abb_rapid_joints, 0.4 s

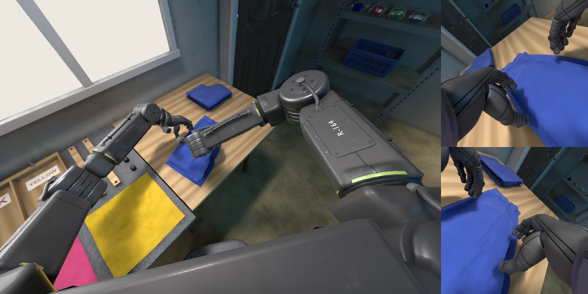R joints 88 14 -121 99 47 -81 140, 519 -44 56, 11 9 -99, 79 -61 3, 56, tips 12 5 105, 18 73 105, 3 73 105, -10 74 102, -23 75 91. L joints 54 19 -55 63 72 -57 -22, 616 49 57, -10 -10 -99, -62 78 -2, 56, tips 13 -5 104, 18 -73 105, 3 -73 105, -10 -74 102, -23 -75 91. Torso joints 723. Base. Head -11 54. Camera 127 -14 603, 57 -12 -81, -20 -98 0
T_ROB_R: MoveAbsJ [88.3,13.6,-120.8,99.0,46.9,-81.1,140.4], vmax, fine, tool0;
T_ROB_R: g_MoveTo 55.8;
T_ROB_R: Set_thumb [12.5,5.0,104.5];
T_ROB_R: Set_index [17.6,73.3,105.1];
T_ROB_R: Set_middle [3.4,73.5,105.0];
T_ROB_R: Set_ring [-10.4,73.8,102.3];
T_ROB_R: Set_little [-23.2,74.9,91.4];
T_ROB_L: MoveAbsJ [54.3,19.4,-55.4,63.0,72.1,-57.5,-22.0], vmax, fine, tool0;
T_ROB_L: g_MoveTo 55.8;
T_ROB_L: Set_thumb [12.6,-5.0,104.2];
T_ROB_L: Set_index [17.7,-73.3,105.3];
T_ROB_L: Set_middle [3.4,-73.4,105.2];
T_ROB_L: Set_ring [-10.3,-73.9,102.4];
T_ROB_L: Set_little [-23.2,-75.0,91.4];
Set_torso [722.5];
Set_base [0.0,0.0,0.0];
Set_head [-11.4,54.0];

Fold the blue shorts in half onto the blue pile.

T_ROB_R: MoveAbsJ [87.9,11.6,-123.3,96.2,47.8,-78.8,141.0], vmax, fine, tool0;
T_ROB_R: g_MoveTo 55.4;
T_ROB_R: Set_thumb [12.6,4.4,104.5];
T_ROB_R: Set_index [17.6,73.2,105.1];
T_ROB_R: Set_middle [3.4,73.3,105.0];
T_ROB_R: Set_ring [-10.4,73.6,102.3];
T_ROB_R: Set_little [-23.2,75.5,91.6];
T_ROB_L: MoveAbsJ [53.4,18.9,-56.3,61.8,72.3,-55.7,-23.1], vmax, fine, tool0;
T_ROB_L: g_MoveTo 55.3;
T_ROB_L: Set_middle [3.4,-73.7,105.2];
T_ROB_L: Set_ring [-10.4,-74.4,102.4];
T_ROB_L: Set_little [-23.3,-75.5,91.2];
Set_torso [725.0];
Set_base [0.1,-0.1,0.0];
